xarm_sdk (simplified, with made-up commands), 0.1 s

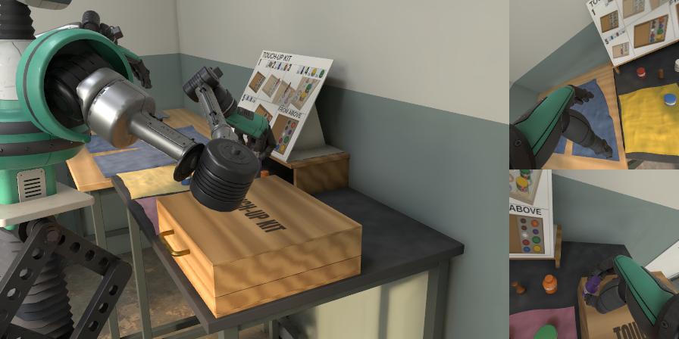R 441 -248 175, 27 20 -94, 61 -79 1, 21, tips 15 27 124, 24 63 126, 6 64 125, -10 43 56, -22 42 51. L 479 287 284, 0 0 -100, -100 1 0, 96, tips 15 12 123, 21 -106 124, 4 -106 125, -13 -107 122, -28 -104 102. Base. Camera -412 -1020 509, 70 64 -31, 66 -75 -3
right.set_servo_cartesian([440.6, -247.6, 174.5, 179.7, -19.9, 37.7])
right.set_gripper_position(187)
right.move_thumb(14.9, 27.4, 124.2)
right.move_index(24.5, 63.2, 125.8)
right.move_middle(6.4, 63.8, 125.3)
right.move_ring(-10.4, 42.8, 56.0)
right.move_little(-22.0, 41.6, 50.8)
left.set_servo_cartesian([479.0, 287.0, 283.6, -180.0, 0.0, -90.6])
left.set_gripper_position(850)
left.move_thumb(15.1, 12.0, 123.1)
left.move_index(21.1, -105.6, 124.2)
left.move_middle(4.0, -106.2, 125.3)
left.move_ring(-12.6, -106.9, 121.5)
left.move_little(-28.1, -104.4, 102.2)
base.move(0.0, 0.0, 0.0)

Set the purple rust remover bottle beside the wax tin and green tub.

right.set_servo_cartesian([427.4, -207.8, 172.5, 179.7, -19.9, 41.2])
right.set_gripper_position(58)
right.move_thumb(15.8, 39.1, 121.5)
right.move_index(23.3, 56.5, 124.0)
right.move_middle(6.2, 59.6, 123.8)
right.move_ring(-10.2, 42.2, 56.2)
right.move_little(-21.5, 41.1, 51.1)
left.set_servo_cartesian([478.9, 287.1, 283.3, -180.0, 0.0, -90.6])
base.move(0.0, -0.1, 0.0)
